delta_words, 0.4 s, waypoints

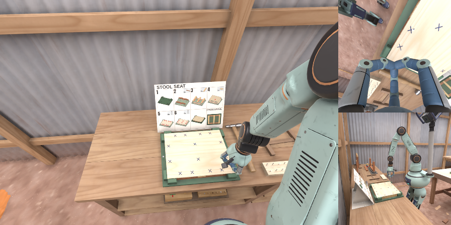R 284 661 272, 1 100 0, -8 0 100, 0, tips 0 -5 132, 6 3 132, -7 3 132. Base. Head -5 48. Camera 1563, 0 74 67, 100 0 0

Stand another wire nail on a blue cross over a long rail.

R left 156 down 12 near 5 tipleft 1 open 18t500516485i477488475m523488475 B500500500
